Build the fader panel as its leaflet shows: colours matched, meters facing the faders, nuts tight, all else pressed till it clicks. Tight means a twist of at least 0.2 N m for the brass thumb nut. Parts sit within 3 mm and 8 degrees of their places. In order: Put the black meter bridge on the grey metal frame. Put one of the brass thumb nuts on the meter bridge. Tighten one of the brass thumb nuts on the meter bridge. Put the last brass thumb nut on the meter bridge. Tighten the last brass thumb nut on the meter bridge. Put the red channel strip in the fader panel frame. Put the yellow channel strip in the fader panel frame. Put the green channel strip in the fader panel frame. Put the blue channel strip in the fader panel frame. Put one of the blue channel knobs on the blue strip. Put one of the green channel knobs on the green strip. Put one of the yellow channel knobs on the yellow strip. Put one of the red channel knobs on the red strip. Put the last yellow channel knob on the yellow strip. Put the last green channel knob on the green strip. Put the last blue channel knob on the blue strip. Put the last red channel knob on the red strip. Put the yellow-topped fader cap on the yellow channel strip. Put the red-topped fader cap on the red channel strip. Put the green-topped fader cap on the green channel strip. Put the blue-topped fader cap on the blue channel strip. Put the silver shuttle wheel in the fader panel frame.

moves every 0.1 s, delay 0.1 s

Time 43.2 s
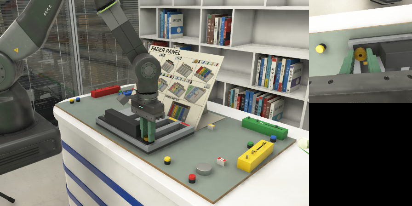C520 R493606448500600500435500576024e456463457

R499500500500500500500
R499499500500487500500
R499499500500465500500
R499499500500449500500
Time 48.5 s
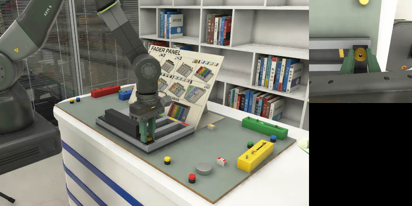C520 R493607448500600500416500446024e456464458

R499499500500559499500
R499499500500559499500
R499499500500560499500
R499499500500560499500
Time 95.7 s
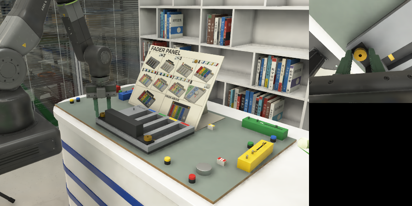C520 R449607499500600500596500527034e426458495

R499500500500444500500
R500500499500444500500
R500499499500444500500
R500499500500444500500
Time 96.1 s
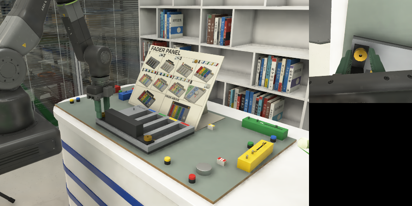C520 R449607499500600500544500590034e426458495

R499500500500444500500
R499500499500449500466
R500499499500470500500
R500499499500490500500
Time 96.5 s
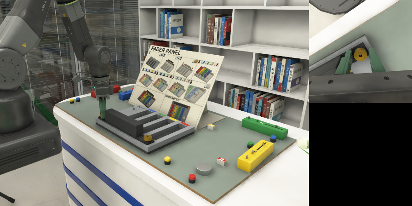C520 R449607499500600500464500593034e425458495

hold
hold
hold
R500500499500524500500
R500500499500548500500
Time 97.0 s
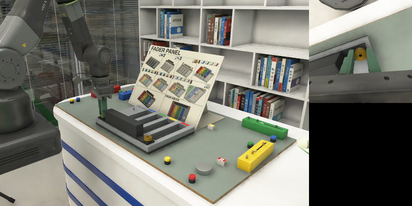C520 R449607499500600500456500590024e425458495

R500500499500556500500
R500500499500556500500
R500500499500557500500
R500500499500557500500
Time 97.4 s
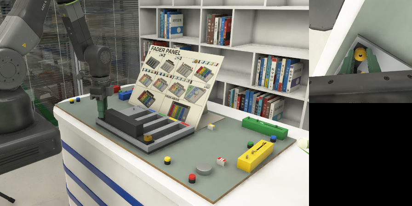C520 R449607499500600500541500591024e426458495

R500500500500556499500
R500500500500556499500
R500500500500557500500
R500500500500557500500
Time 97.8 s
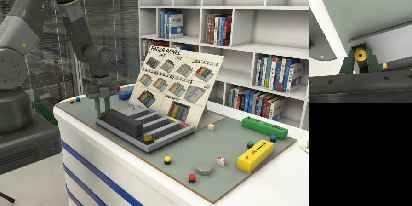C520 R449607499500600499592500539024e426459495

R500500500500557499500
R500500500500557499500
R500500500500556499500
R500500500500556499500
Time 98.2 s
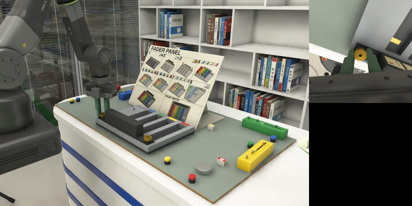C520 R449607499500600499589500455024e426459495

R500500500500557499500
R500500499500557499500
R500500499500556499500
R500500499500556499500
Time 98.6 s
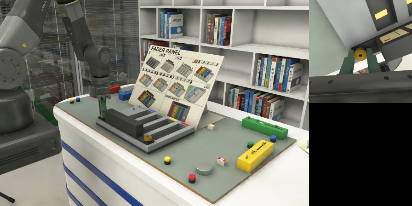C520 R449607499500600500525500403024e426459495

R500500499500557499500
R500500499500553499500
R500500499500533500500
R500500499500512500500
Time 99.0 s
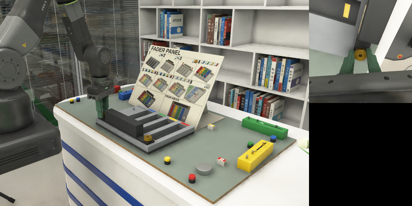C520 R449607499500600500446500416024e426459495

hold
hold
R500500499500508500500
R500500499500517500500
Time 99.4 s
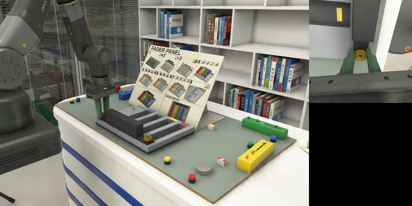C520 R449607499500600500437500422024e426459495

R500500499500520500500
R500500499500520500500
R500500499500520500500
R500500499500520500500
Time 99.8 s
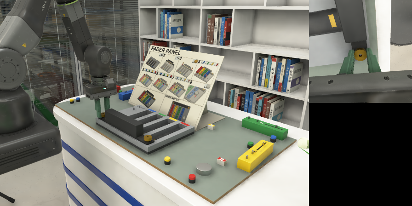C520 R449607499500600500418500442024e426459495

R500500499500515499500
R500500499500510499500
R500500499500508500500
R500500499500507500500
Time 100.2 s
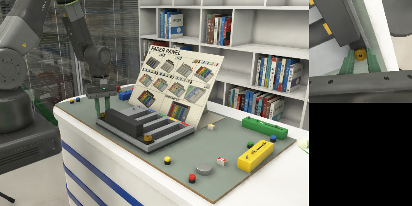C520 R449607499500600500407500463024e426459495

R500500499500507500500
R500500499500508500500
R500500499500508500500
R500500499500508500500
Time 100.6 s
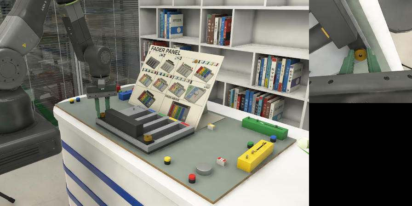C520 R449607499500600500404500472024e426459495

R500500499500508500500
R500500499500508500500
R500500499500498500500
hold
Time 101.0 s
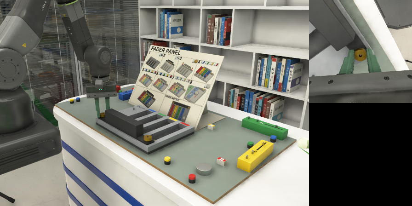C520 R449607499500600500402500481024e426459495

hold
hold
hold
R500500500500501500500
R500500500500504500500
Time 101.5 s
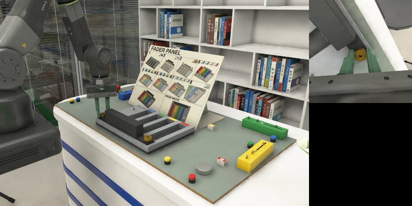C520 R449607499500600500403500477024e426459495

R500500500500506500500
R500500500500506500500
hold
hold
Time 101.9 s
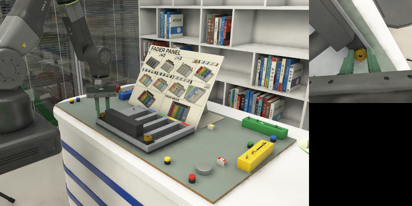C520 R449607499500600499402499482024e426459495

hold
R500500500500501500514
R500498500500500500510
R500491500
R499481502501498500500
R496471515501489500500
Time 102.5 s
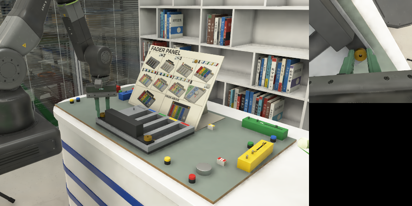C520 R449606499499600499402499483024e425458495

R493472531500479500522
R490485550499468500500
R488496562500461500500
R487501568500458500500
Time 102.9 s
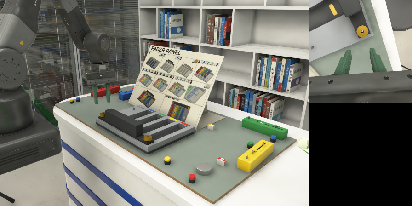C520 R446596512500600499411500454049e415453492

R487501568500457500500
R487501567501456500500
R487501567501456501500
R487502567500457501500
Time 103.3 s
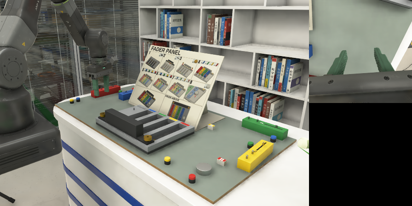C520 R441596542501600499457500410056e409459505

R487502567501457500500
R487501567501457500500
R488501566501458501500
R489503562501460501500
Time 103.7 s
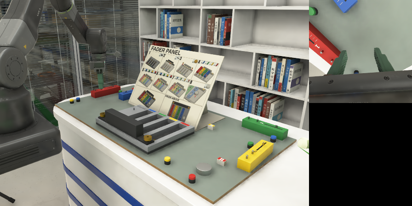C520 R435597572500600499521499402056e405469518

R490507553501465500500
R493512532501478500500
R497516512501491500500
R500510501
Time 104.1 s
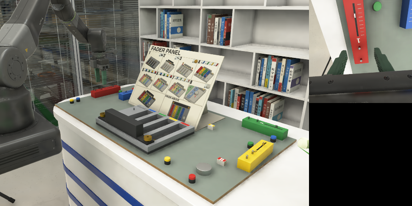C520 R430602594500600499566500425056e402483531

R501503499
hold
hold
R506501503
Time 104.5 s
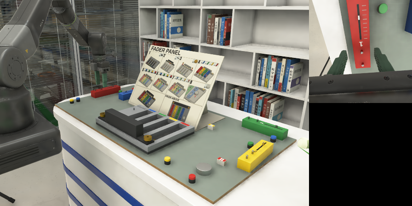C520 R431604595500600500566500425056e402483531

R511503507
R511508507
R508512505500501500500
R504514502
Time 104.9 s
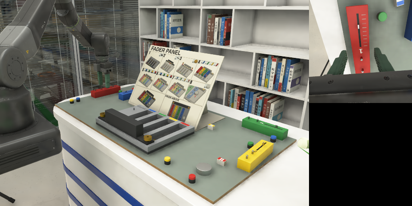C520 R434606597500600500566500425056e405487533

R502513500500500500500
R500507498
R500502498500500500460
R500498499500500500460
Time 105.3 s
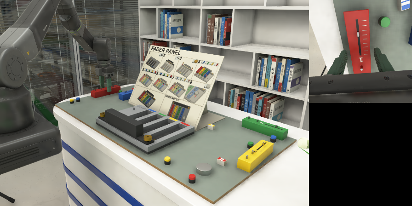C520 R435611598500600499566500425056e406491535

R500499499500500500460
R500499499
hold
R500499499500500500461
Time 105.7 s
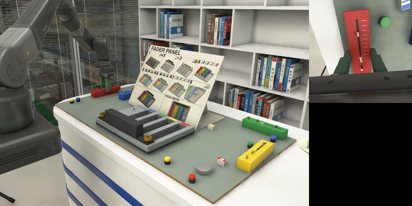C520 R435611598500600500566500425040e406491535

R500497499
R500490499
R500481497
R503471485
R506465471
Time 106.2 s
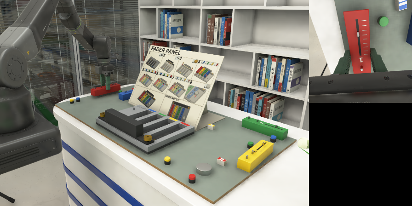C520 R435608598500600499566500425040e405488534

R509469455
R511477443
R512481437
R512481436
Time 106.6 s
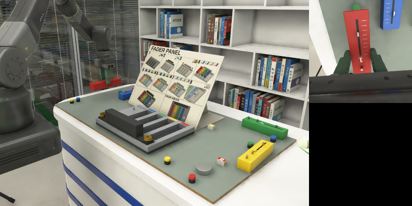C520 R439596580500600500566500425040e407472521

R512482440
R511484446
R508488461
R505492476
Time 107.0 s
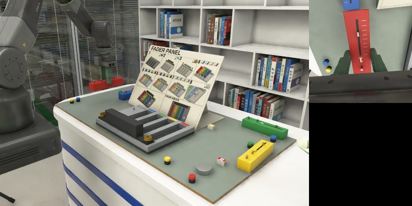C520 R444588554500600500566500425040e409459505

R502496488
hold
hold
hold
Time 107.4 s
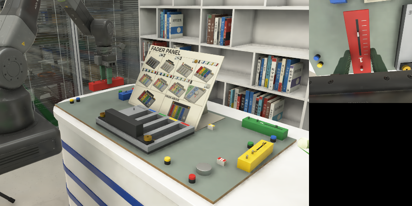C520 R446587548500600499566500425040e409457501

B500497500
B500488500
B500474500
B500461501
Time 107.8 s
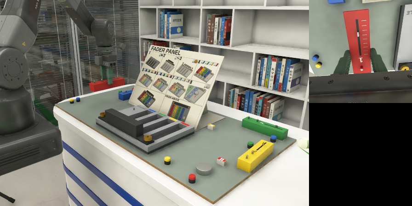C520 R447587546500600499566499425040e411457500

B500451501
B501444500
B501439500
B500437501
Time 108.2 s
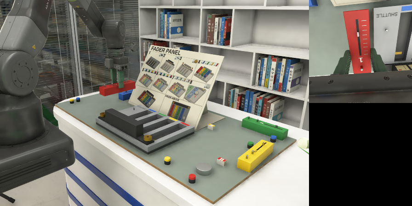C520 R462586529500600499566500425040e424457485

B500439501
B500445501
B500453500
B500463500
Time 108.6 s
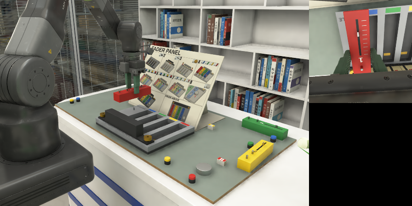C520 R479586510500600499566500425040e441457465

B501475500
B500488500
hold
hold
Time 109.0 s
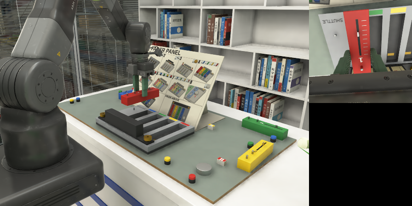C520 R486587503499600499566500425040e449457457

hold
hold
R504499493
R509499485501500500500
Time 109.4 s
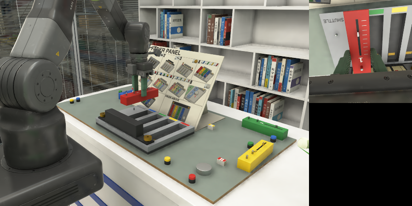C520 R485587503500600499566500425040e449457457

R518499474503500500500
R526499463503500500500
R532500454503500501500
R535501451504500501500
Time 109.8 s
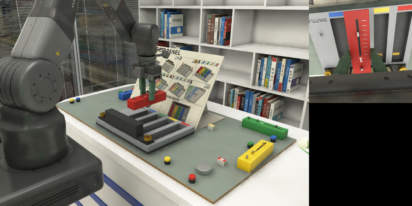C520 R496587488499600504566504425040e456454449

R534503451504500500500
R531508455503500500500
R523519467502500500500
R514528480
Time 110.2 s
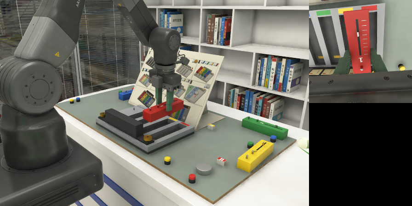C520 R508590471498600509566508425040e464453442

R505526491
R501518497
R499509499501500500500
hold
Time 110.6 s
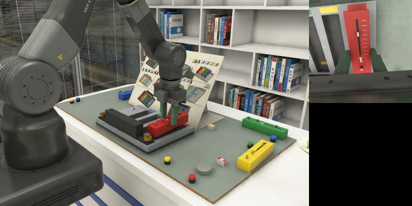C520 R511600468498600509566508425040e472459445

hold
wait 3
R498499500
hold
hold
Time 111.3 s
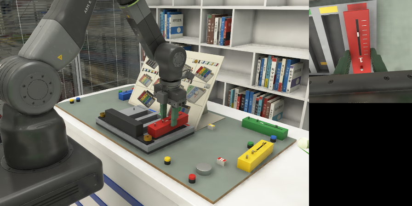C520 R511601468498599510566509425040e473459446

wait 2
R499501500500501500500
R499503501
R500504501
R500503499
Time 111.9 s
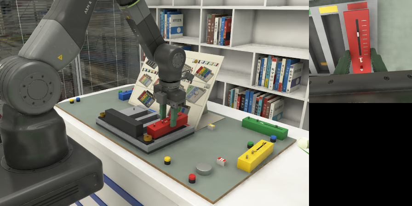C520 R510602468498600510565509425040e473460446

R500501498
R499500498499500499500
R499500498497500497500
R498501499496500496500
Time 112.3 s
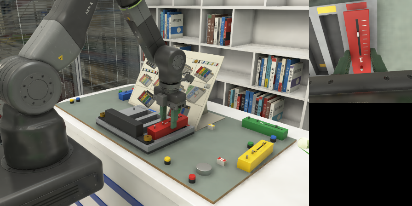C520 R511603468499600509565507425040e473461448

R497502499496500496500
R498502500496500497500
R499503500497500500500
R499505500498500502500
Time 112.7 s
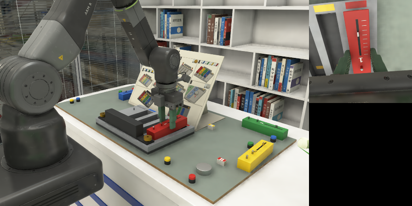C520 R510604468504600503565500424040e472461450

R500505500499500502500
R500504500499500502500
R500504500
R500504500499500501500
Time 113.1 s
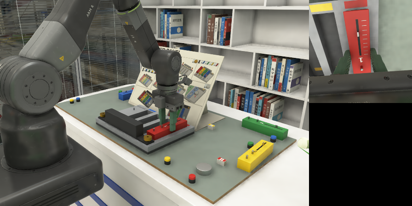C520 R510606468501600501566500424040e474464452

R499504499
R499504499
R499505499
R499505499
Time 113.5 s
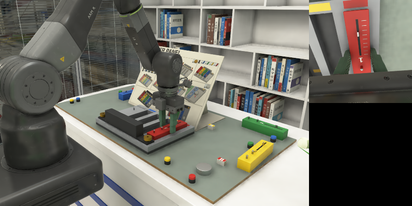C520 R510608468500600499566500424040e475465453

hold
hold
R499502499
R499500500500500500515
R499500500500500500508
